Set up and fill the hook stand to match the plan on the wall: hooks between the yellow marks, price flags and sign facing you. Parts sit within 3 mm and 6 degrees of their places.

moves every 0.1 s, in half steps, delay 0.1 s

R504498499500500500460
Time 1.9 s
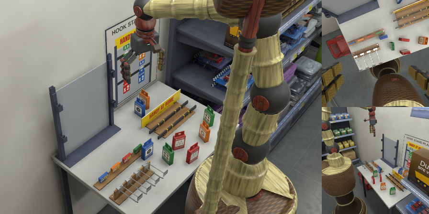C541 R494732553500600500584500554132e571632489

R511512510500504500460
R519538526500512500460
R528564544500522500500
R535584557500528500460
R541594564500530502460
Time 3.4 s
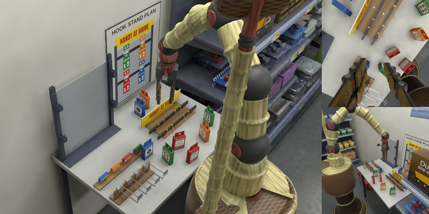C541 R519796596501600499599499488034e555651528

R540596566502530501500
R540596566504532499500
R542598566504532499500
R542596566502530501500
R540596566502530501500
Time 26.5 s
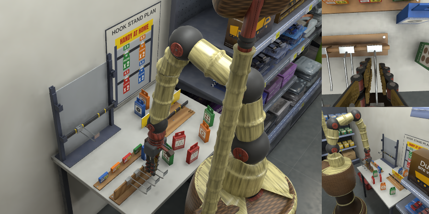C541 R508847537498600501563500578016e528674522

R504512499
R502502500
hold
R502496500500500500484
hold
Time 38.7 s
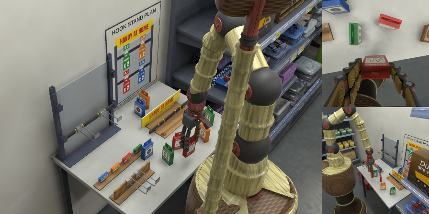C541 R546824558500600500573500568057e561657526

R415444433498494500500
R404456446498494500500
R393476463499496502500
R383494480497496503500
R384514497497494503500
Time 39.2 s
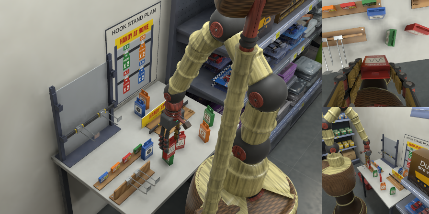C541 R521812543501600501570499571057e553649509

R383524510499494502500
R386530515499496502500
R387534517499496502500
R387534519499496502500
R387534519501496504500
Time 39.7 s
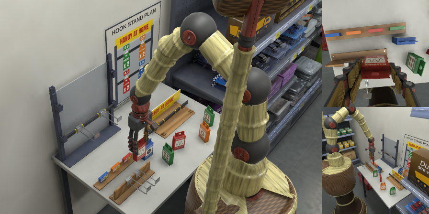C541 R490819545501600500567499574057e533659514

R387534519501496504500
R389534518500496502500
R399530518500496502500
R415526516501496504500
R437518510
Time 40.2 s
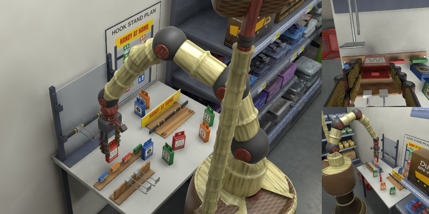C541 R460828550502600500564499577057e514675518

R458510507500498502500
R480504503
hold
hold
hold
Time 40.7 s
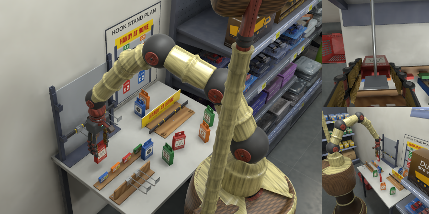C541 R449832552501600500563499578057e508681519

R502496500500500502500
hold
R497496505
R487494512
R480494518
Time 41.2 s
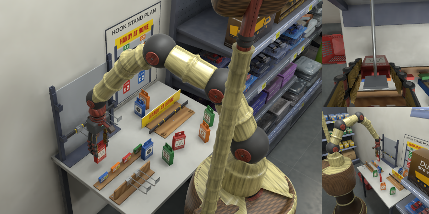C541 R449831552500600500563500578057e508681519

R478494520
R480498520
R480498518
R478498518
R475496523
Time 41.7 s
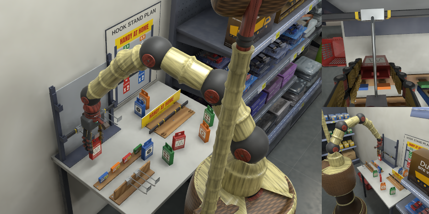C541 R443832557500600500563500578057e506685522

R470496526500500502500
R470496526
R475496523
R480496518
R487500512
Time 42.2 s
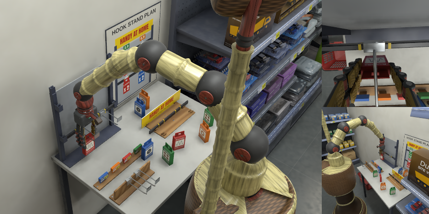C541 R434832564500600500563500578057e502691525

R492502508
R495500505
hold
hold
hold
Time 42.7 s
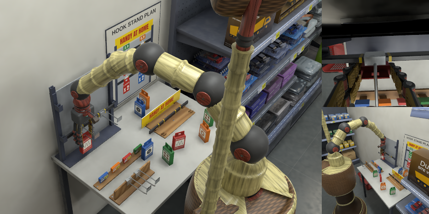C541 R431833566500600500563500578057e501693526

hold
hold
R506496499
hold
hold
hold
R502496500500500500514
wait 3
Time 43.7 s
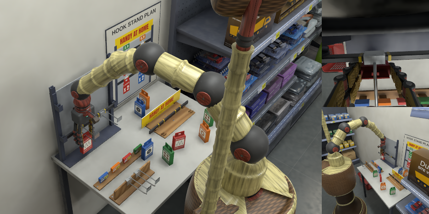C541 R432833566500600500563500578057e501693526

hold
hold
hold
hold
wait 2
R526490481
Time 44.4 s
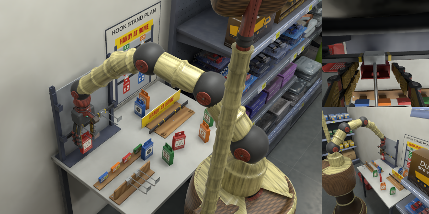C541 R432833566500600500563500578071e501693526

R552482460
R570474443
R580472434500500500509
R585476430
R589482436498504499500
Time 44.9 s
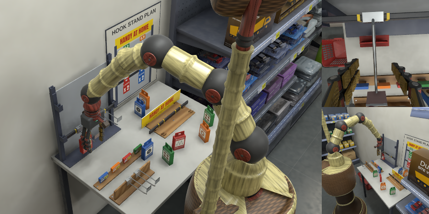C541 R445829555499600501563500578071e508681520

R597490460498512499500
R607496489500516498500
R611498523500518498500
R612498550498518499500
R609498561498516499500
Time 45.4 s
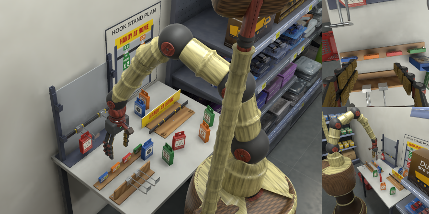C541 R472827548499600501571500571080e521669517

R609500561500516498500
R608498559501518498500
R610500558501518498500
R608498559502516500500
R609498561502516500500
